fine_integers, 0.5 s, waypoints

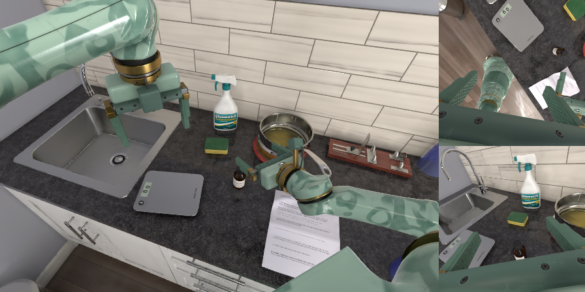R 430 -320 235, 94 2 -34, 2 -100 0, 110. L 445 -70 413, 0 0 -100, 0 -100 0, 110. Camera 86 -35 722, 62 -30 -72, -43 -90 0
43009,-31974,23486,-25622,-346,-17998,11000,44512,-7027,41295,-31410,-19,-12,11000

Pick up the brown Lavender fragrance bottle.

43052,-32037,11007,-25627,-345,-18019,11000,44591,-7014,28771,-31425,-16,2,11000
